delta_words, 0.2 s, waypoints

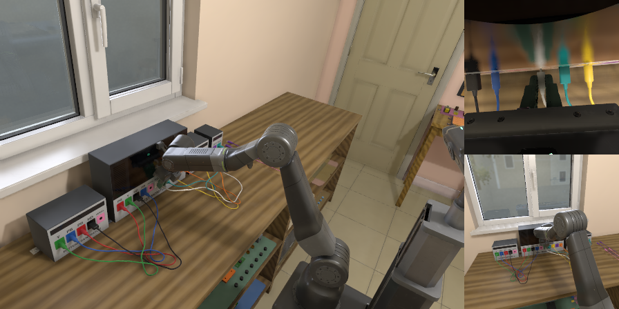R -188 779 1015, -34 91 23, 56 0 83, 10. Base. Camera 851, 6 52 85, 99 -11 0

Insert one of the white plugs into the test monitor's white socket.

R left 7 away 4 tipaway 0 close 10 B500500500
